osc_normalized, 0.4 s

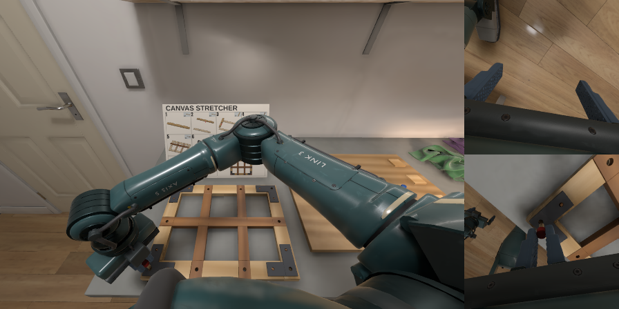R 310 121 900, -1 -2 -100, 64 -77 0, 13. L 21 369 402, 1 -1 -100, -1 100 -1, 110. Base. Head -20 39. Camera 110 -29 1343, 73 -27 -63, -34 -94 0

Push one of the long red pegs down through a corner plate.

[0.000, -0.002, -0.021, 0.002, 0.007, 0.000, 1.00, 0.000, 0.000, 0.000, 0.000, 0.000, 0.000, -1.00, 0.000, 0.000, 0.000, 0.000, 0.000]
